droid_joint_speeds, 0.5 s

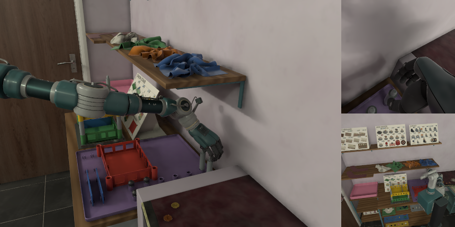R joints 74 50 -87 37 55 -51 91, 675 -600 142, 31 5 -95, 15 -99 -1, 41, tips 15 19 124, 21 75 126, 4 75 126, -13 75 121, -28 78 110. Torso joints 748. Base. Camera -66 -1144 679, 64 67 -38, 73 -69 1

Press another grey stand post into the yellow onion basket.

[-0.13, -0.14, 0.04, -0.25, 0.02, 0.16, -0.03, 0.70, 0.000, 0.014, 0.001, 0.001, -0.016, -0.001, 0.000, -0.015, 0.000, 0.000, -0.013, 0.000, 0.000, -0.008, 0.000, 0.000, 0.000, 0.000, 0.000]
